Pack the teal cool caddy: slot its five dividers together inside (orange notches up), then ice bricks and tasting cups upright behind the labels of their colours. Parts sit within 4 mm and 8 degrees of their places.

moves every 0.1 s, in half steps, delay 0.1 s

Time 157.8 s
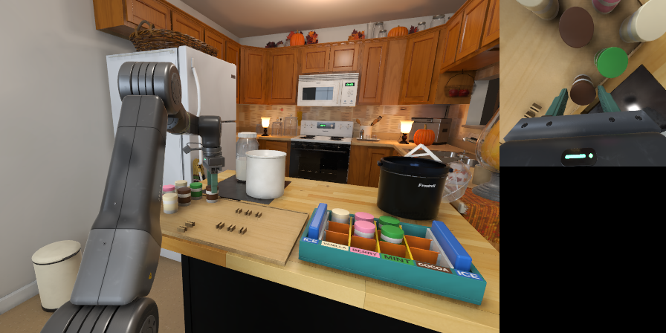C512 R465570467500600500464500593057e450488379

hold
hold
hold
hold
hold
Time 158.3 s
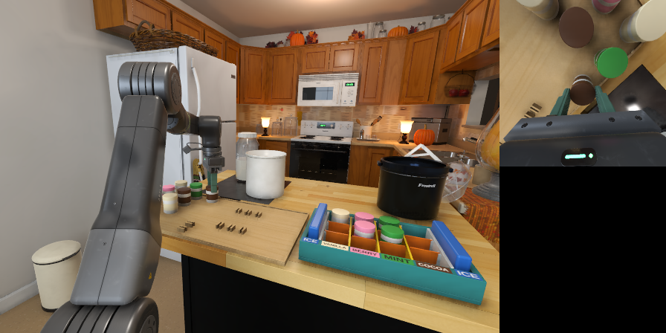C512 R465570467500600500464500593046e450488379

hold
R501498498500500500497
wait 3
R500486497
R500470497
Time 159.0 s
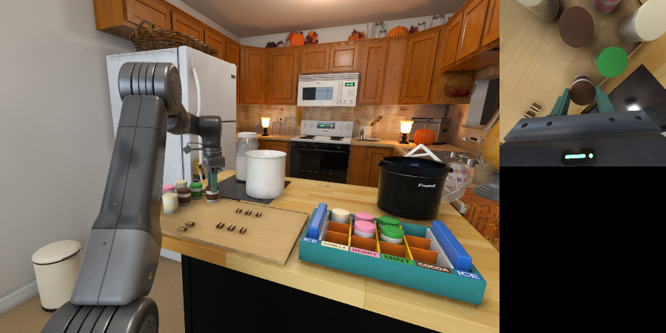C512 R465570467500600500464500593046e450488379

R500446497
R501424496
R509410492
R525408484
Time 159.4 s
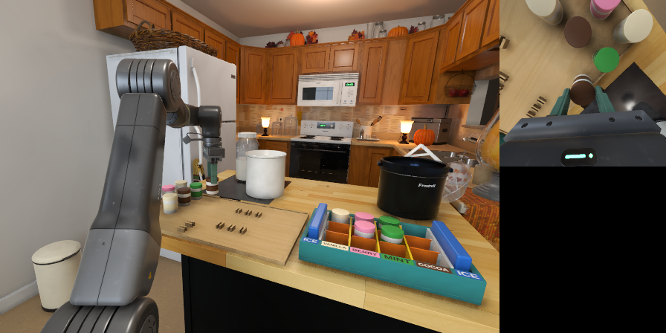C512 R465559467500600500464500593046e450486377

R555434469
R583466453
R595486447
R596494446
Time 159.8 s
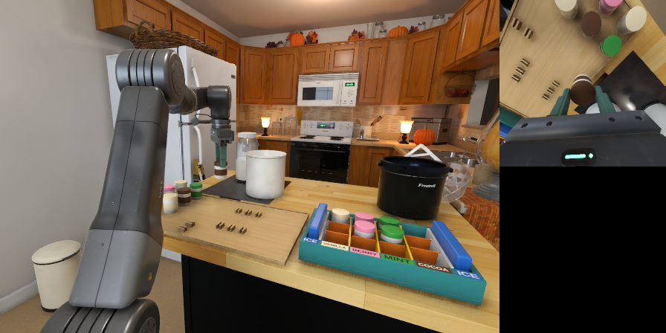C512 R479545460500600500464499593046e456482369

R596498446
R596498446
R596498446
R596498446
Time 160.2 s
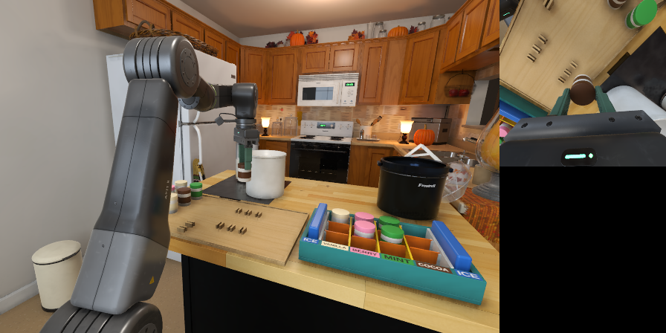C512 R501545448500600500464500593046e463480363

R595498447
R595498447
R596498446
R596496446
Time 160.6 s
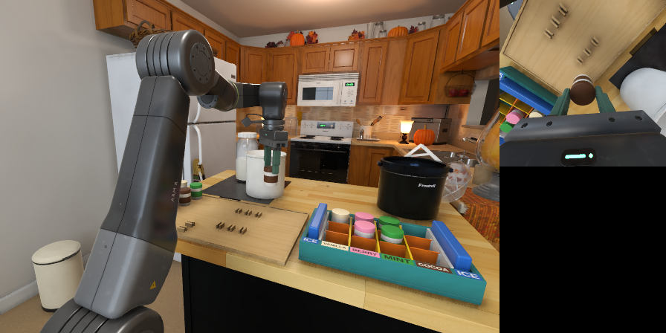C512 R522545437500600500464500593046e471480360

R596496446
R596498446
R596500446
R595498447
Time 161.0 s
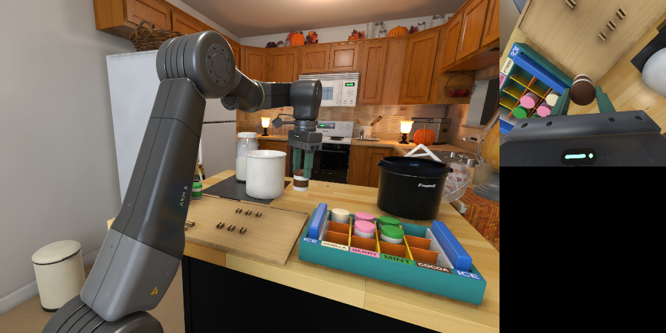C512 R541545426500600500464500593046e478481359

R595498447
R595498447
R593498446
R595498447
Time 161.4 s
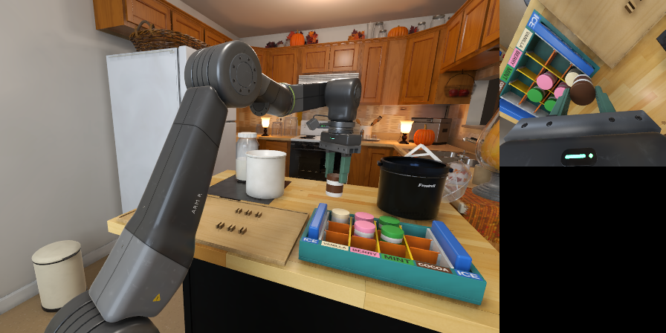C512 R563545415500600500464500593046e489485359

R595498447
R595500447
R595502447
R592506448
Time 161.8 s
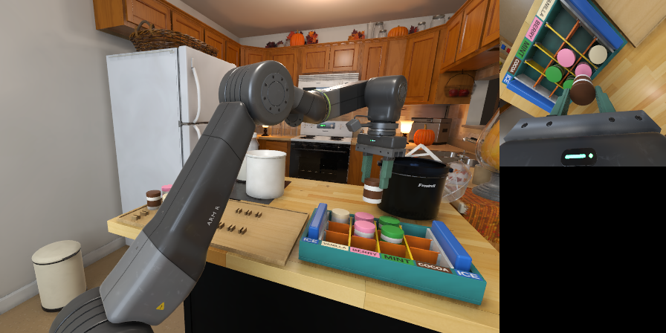C512 R587545402500600500464500593046e507495360

R583514453
R565520462
R540522478
R517520488
